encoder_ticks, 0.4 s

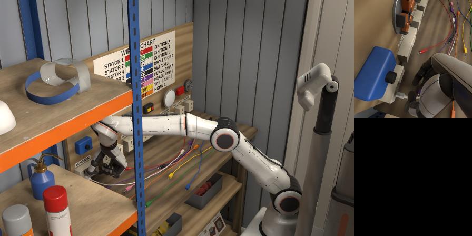R joints -32 38 54 -51 98 110, 735 324 67, 40 37 -84, -7 -90 -43, 5, tips 25 48 154, 25 86 156, 9 62 105, -14 57 94, -31 55 84. Torso joints 277. Base. Camera -291 1284 1011, 50 -74 -45, -83 -56 1
1684,2485,2666,1473,3158,3301,5,25,48,154,25,86,156,9,62,105,-14,57,94,-31,55,84,277,0,0,2048

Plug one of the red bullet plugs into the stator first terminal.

1725,2318,2929,1451,2983,3183,5,25,48,154,25,86,157,9,62,105,-14,57,94,-30,55,84,276,0,0,2048
